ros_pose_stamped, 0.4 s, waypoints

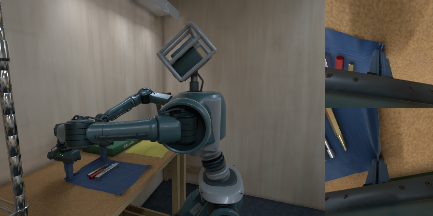R 521 -75 21, 1 4 -100, 98 -18 0, 3. L 564 137 20, -2 -4 -100, 98 -18 -1, 3. Base. Camera -30 832 434, 23 -96 -14, -97 -23 -2
right_pose: {position: {x: 0.5209, y: -0.0750, z: 0.0213}, orientation: {x: -0.768, y: -0.640, z: -0.017, w: 0.013}}
right_gripper: {position: 0.0025}
left_pose: {position: {x: 0.5638, y: 0.1368, z: 0.0204}, orientation: {x: 0.768, y: 0.640, z: -0.020, w: 0.012}}
left_gripper: {position: 0.0025}
base: {forward: 0.0000, left: 0.0000, turn_left: 0.000}

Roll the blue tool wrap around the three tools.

right_pose: {position: {x: 0.5397, y: -0.0786, z: 0.0214}, orientation: {x: -0.768, y: -0.640, z: -0.018, w: 0.011}}
right_gripper: {position: 0.0050}
left_pose: {position: {x: 0.5826, y: 0.1340, z: 0.0200}, orientation: {x: 0.768, y: 0.640, z: -0.018, w: 0.013}}
left_gripper: {position: 0.0044}
base: {forward: -0.0001, left: 0.0000, turn_left: 0.000}
